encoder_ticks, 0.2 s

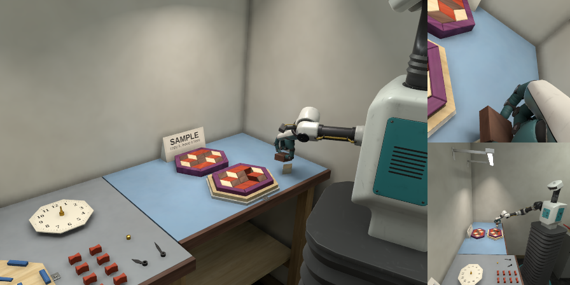R joints -8 56 94 30 -57 46, 417 -569 77, 0 0 -100, 84 -55 0, 19, tips 17 23 106, 17 70 108, 7 45 63, -10 42 56, -22 42 51. Torso joints 446. Base. Camera -6 782 730, 44 -80 -39, -87 -49 2
1961,2691,3120,2390,1404,2568,19,17,23,106,17,70,108,7,45,63,-10,42,56,-22,42,51,446,0,0,2048

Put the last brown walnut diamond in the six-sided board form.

2005,2671,3111,2492,1432,2341,4,17,28,105,18,62,105,7,45,63,-11,42,56,-22,42,50,446,0,0,2048
